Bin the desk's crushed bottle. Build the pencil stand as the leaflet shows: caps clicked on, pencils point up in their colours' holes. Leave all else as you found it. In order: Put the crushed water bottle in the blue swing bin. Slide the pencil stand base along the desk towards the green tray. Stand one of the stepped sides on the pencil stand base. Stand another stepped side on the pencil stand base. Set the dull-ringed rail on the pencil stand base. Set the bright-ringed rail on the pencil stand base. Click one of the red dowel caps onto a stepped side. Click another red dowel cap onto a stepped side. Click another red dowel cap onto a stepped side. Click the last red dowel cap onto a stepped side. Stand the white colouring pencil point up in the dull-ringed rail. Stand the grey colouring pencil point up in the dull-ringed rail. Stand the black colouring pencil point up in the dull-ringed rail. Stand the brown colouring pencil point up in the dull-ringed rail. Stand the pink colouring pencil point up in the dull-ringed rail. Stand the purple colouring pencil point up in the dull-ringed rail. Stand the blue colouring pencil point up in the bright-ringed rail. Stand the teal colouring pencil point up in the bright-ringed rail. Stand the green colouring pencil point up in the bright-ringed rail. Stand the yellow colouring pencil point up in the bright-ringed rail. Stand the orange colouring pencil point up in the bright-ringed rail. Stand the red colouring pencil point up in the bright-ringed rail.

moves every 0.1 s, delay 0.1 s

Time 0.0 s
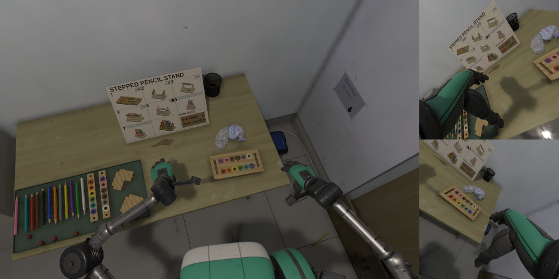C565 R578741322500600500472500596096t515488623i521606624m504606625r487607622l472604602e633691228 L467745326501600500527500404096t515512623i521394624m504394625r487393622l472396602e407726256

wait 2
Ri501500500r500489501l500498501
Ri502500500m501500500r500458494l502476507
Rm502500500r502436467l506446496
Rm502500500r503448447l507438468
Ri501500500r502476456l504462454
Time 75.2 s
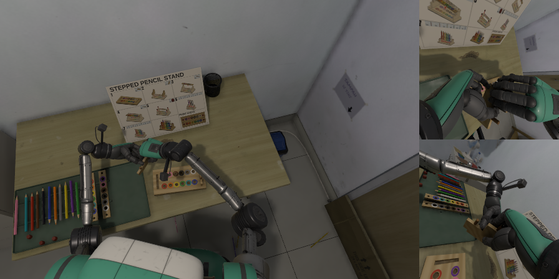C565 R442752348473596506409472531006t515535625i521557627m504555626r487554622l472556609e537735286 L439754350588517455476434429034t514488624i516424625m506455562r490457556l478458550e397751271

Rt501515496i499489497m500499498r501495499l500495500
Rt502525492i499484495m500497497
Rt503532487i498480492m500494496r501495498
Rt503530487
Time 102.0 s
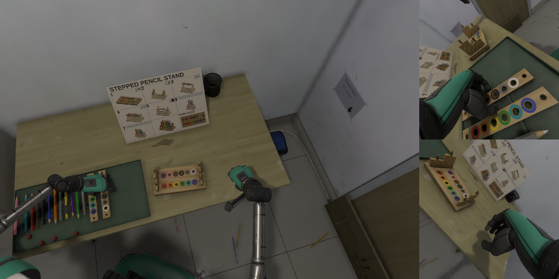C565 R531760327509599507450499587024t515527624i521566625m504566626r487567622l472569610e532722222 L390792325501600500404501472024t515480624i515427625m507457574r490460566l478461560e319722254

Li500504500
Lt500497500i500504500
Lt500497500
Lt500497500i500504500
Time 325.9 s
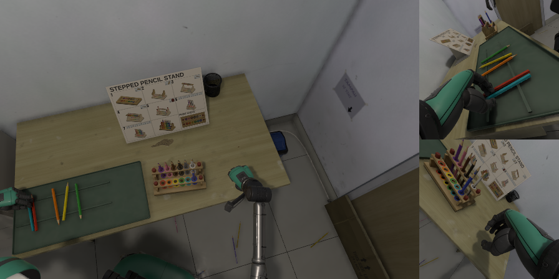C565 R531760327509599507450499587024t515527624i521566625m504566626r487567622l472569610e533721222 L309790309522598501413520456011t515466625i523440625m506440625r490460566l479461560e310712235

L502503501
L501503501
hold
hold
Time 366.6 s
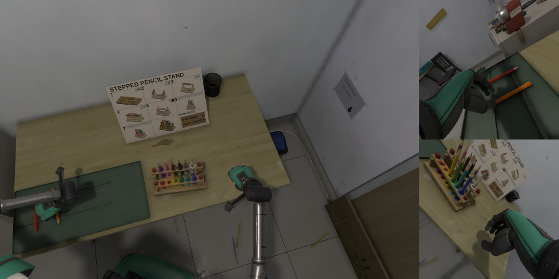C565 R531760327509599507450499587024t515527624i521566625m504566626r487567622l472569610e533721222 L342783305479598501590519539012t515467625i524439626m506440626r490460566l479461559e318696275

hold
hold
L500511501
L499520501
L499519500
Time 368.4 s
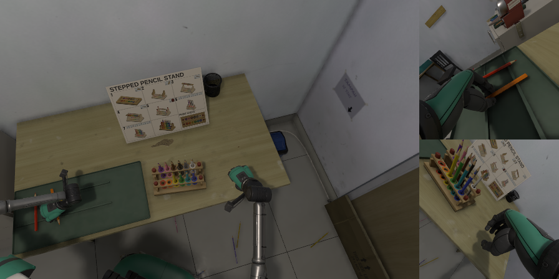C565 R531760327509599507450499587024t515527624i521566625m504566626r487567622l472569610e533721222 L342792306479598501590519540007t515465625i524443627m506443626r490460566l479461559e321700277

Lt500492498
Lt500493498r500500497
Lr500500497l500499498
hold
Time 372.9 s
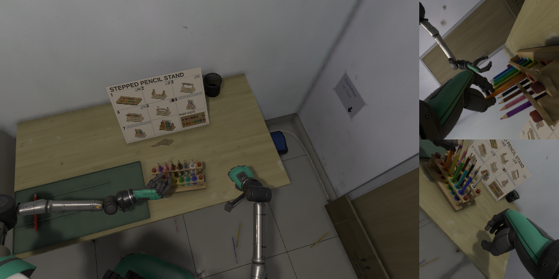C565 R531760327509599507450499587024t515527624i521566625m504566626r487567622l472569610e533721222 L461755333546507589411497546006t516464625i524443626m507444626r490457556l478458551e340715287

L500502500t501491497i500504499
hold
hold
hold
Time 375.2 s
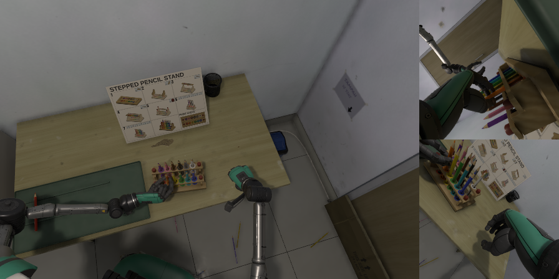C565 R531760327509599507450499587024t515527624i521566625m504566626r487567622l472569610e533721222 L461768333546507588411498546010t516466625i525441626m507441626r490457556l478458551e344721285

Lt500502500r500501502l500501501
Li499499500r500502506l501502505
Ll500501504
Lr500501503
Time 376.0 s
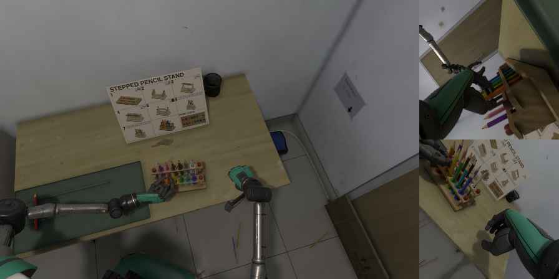C565 R531760327509599507450499587024t515527624i521566625m504566626r487567622l472569610e533721222 L461768332546507588411498546016t515468624i524438626m507438626r490459563l478460556e344721285

L490478482r500500502e483488497
L489467483
L482458486r500500501l500500501
L475455490
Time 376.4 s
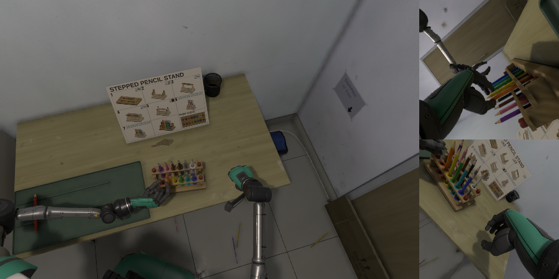C565 R531760327509599507450499587024t515527624i521566625m504566626r487567622l472569610e533721222 L457759326546507588411498546016t515468624i524438626m507438626r490459565l479460558e337716284

L473460495l500501501
L476470497
L484481498
L492489500
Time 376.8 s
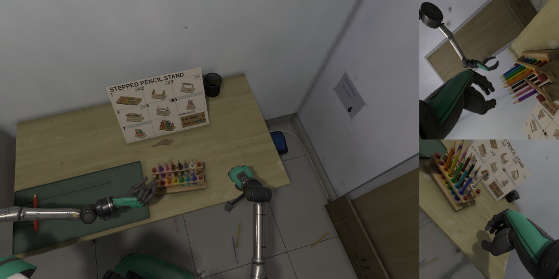C565 R531760327509599507450499587024t515527624i521566625m504566626r487567622l472569610e533721222 L445742323546507588411498546016t515468624i524438626m507438626r490459566l479461559e323703278

L497496500
L499499500
hold
hold
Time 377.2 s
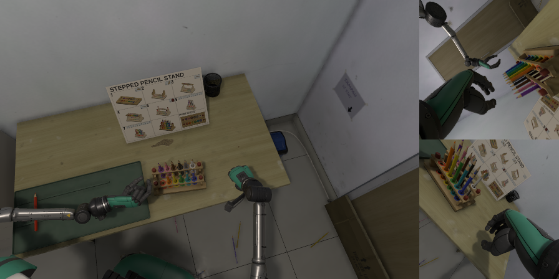C565 R531760327509599507450499587024t515527624i521566625m504566626r487567622l472569610e533721222 L444740323546507588411498546016t515468624i524438626m507438626r490459566l479461559e323702278

hold
L501500501
L502500503
L503500506499501501500
L503500509498502501500e502504500
L504501511498503502500e502506499
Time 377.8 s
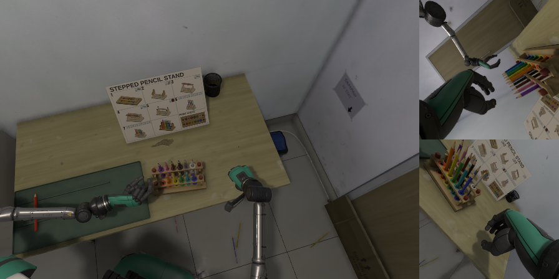C565 R531760327509599507450499587024t515527624i521566625m504566626r487567622l472569610e533721222 L445741324547508588412498547016t515468624i524438626m507438626r490459566l479461559e323703278

L504502513498503502500e503508499
L503501517497503502500e503509499
L501502520496503503500e503510498
L497503523495502503500e503511497
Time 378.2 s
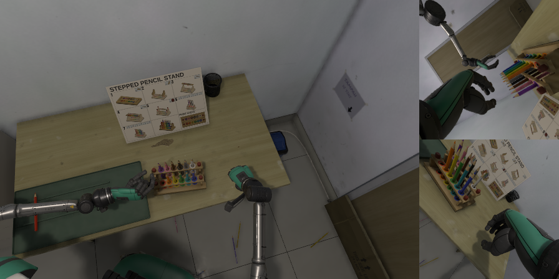C565 R531760327509599507450499587024t515527624i521566625m504566626r487567622l472569610e533721222 L447741331550513585414498551016t515468624i524438626m507438626r490459566l479461559e325707278

L494503525494501504500e502512497
L488505528492500504500e503513495
L483506530491499505500e503514493
L475509532489497505500e503515492
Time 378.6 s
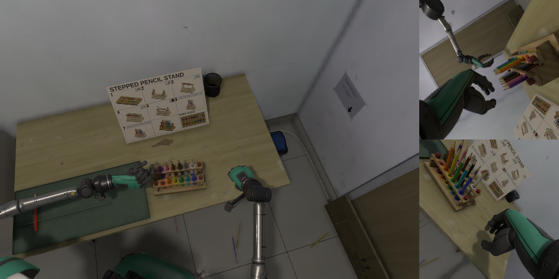C565 R531760327509599507450499587024t515527624i521566625m504566626r487567622l472569610e533721222 L444743340551522583415498552016t515468624i524438626m507438626r490459566l479461559e326711276

L467512533488496505500e502515490
L458514532486494505500e501515489
L450516529484493505500e500514487
L442520524482491505500e499514485
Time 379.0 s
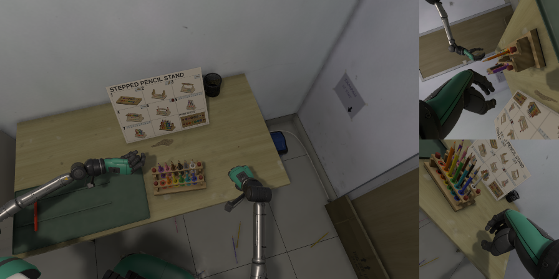C565 R531760327509599507450499587024t515527624i521566625m504566626r487567622l472569610e533721222 L428750355543543579412501547016t515468624i524438626m507438626r490459566l479461559e327719271

L434522518481490504500e499513483
L427525510479489504500e498512481
L423527502478488503500e498511480
L420528493477488502500e497511480
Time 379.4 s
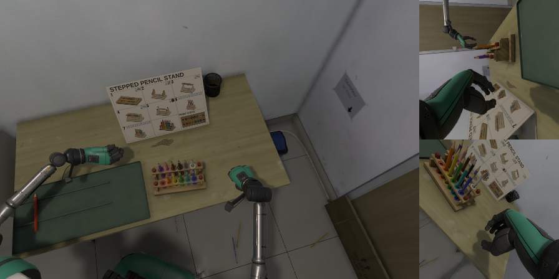C565 R531760327509599507450499587024t515527624i521566625m504566626r487567622l472569610e533721222 L399761361530567568406508533016t515468624i524438626m507438626r490459566l479461559e326725263

L419527485476487501500e497509479
L420526476476487501500e496508478
L423524468476487500500e496506478
L427522462477488499500e496505478
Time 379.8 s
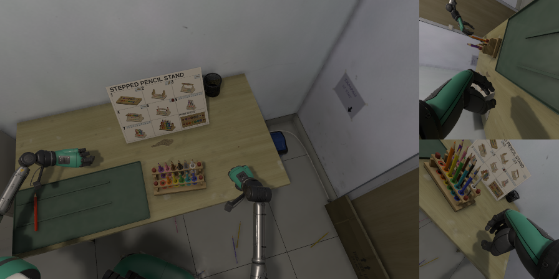C565 R531760327509599507450499587024t515527624i521566625m504566626r487567622l472569610e533721222 L364774352519587545402516511016t515468624i524438626m507438626r490459566l479461559e324728253

L434517458479488498500e496503479
L440514456480489498500e496502480
L447511455481490497500e496501482
L455508457483491497500e496500483
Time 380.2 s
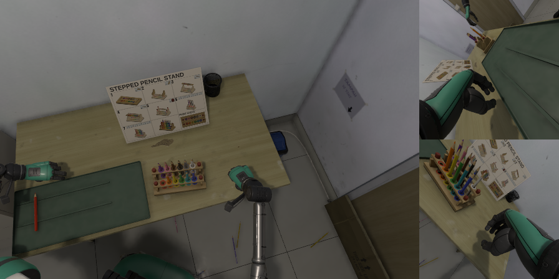C565 R531760327509599507450499587024t515527624i521566625m504566626r487567622l472569610e533721222 L337781333518596520403520489016t515468624i524438626m507438626r490459566l479461559e323730245

L463505461486492497500e497499485
L470502466488493498500e498499488
L476501472490494498500e498499490
L483501479493496498500e498499493
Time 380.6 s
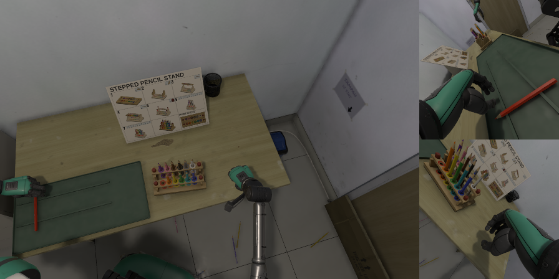C565 R531760327509599507450499587024t515527624i521566625m504566626r487567622l472569610e533721222 L323783318521598504406522475016t515468624i524438626m507438626r490459566l479461559e322729240

L490500486495498499500e499499496
L495499494
hold
hold
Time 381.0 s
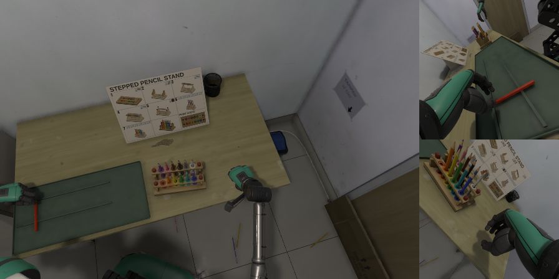C565 R531760327509599507450499587024t515527624i521566625m504566626r487567622l472569610e533721222 L317784311523597498407522470016t515468624i524438626m507438626r490459566l479461559e321729237

L501499500500500500500
hold
L500505500t500498500i500502500m500502500
L501516501
L501520502
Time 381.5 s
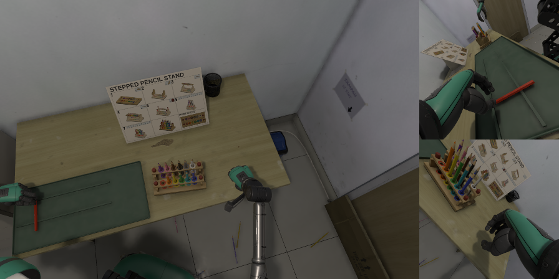C565 R531760327509599507450499587024t515527624i521566625m504566626r487567622l472569610e533721222 L318784311523597498407521470015t515468624i524438626m507438626r490459566l479461559e321729238

L501515502
L500508501
L500504500
L500503499
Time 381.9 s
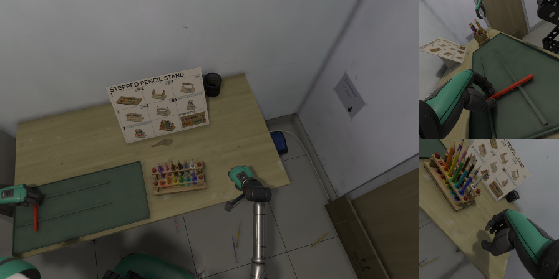C565 R531760327509599507450499587024t515527624i521566625m504566626r487567622l472569610e533721222 L318791312523597498407521470012t515467624i524440626m507440626r490459566l479461559e322730240

L500503500
L500503500
hold
hold
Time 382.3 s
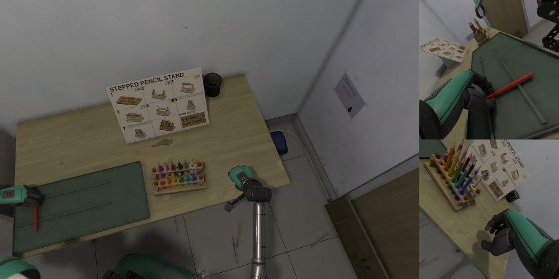C565 R531760327509599507450499587024t515527624i521566625m504566626r487567622l472569610e533721222 L318792312523597498407521470012t515466624i524440626m507440626r490459566l479461559e323730240

Lt500495500i500506500m500506500
hold
Lt500495500i500507499m500507499
Lt500497498i499503498m499502498
Lt501494497i499503498m499503497r500500498l500499498
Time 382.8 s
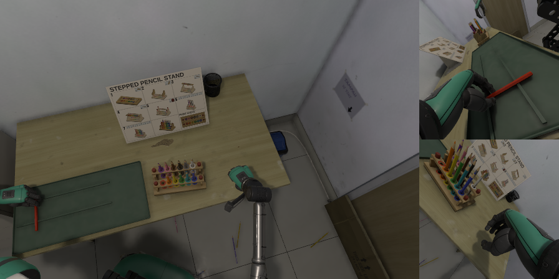C565 R531760327509599507450499587024t515527624i521566625m504566626r487567622l472569610e533721222 L318792312523597498407521470006t515465625i524444626m507443627r490459566l479461559e323730240

Lr500500497l501500497
Lt501493498m500503499
Lr500500497l501500498
hold
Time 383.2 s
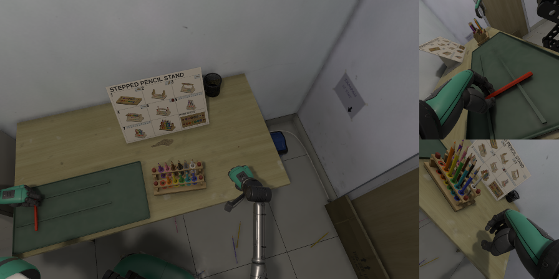C565 R531760327509599507450499587024t515527624i521566625m504566626r487567622l472569610e533721222 L318792312523597498407521470006t515464624i524443625m506443625r490460563l479461557e323730240

Lr500500497l500499498
hold
L501492500t501492498i499505499m500504498r500499498l500499498
L503477500501500500500t501491498r499499498l500499498
L512464501504501500500r499499498
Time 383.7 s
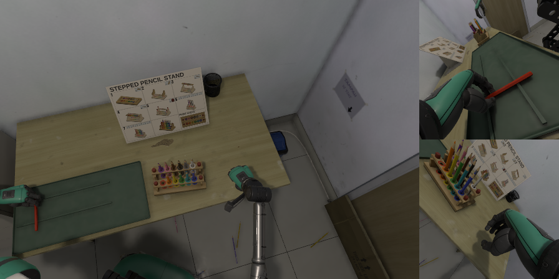C565 R531760327509599507450499587024t515527624i521566625m504566626r487567622l472569610e533721222 L318791312523597498407521470006t515464624i524443626m507443626r491459560l479460554e323730240

L530459503510503500500i499505498r500499498l500499498e506508475
L547460504515504500500e514515472
L556464505518505500500e519517473
L560469506519506500500r499499498l500500499e521516478
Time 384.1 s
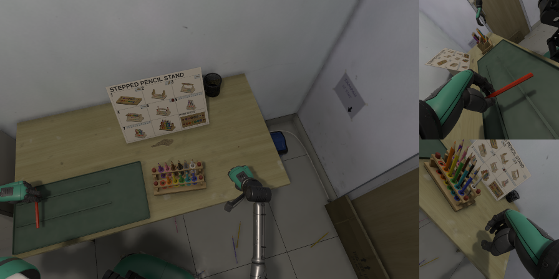C565 R531760327509599507450499587024t515527624i521566625m504566626r487567622l472569610e533721222 L332774314522597513406525477006t515464624i524444626m507443626r490458557l478459552e326734227

L561472507520506500500e522516482
L562475508521506500500e523516485
L563477508522507499500e524515488
L564479507522507499500e525514490
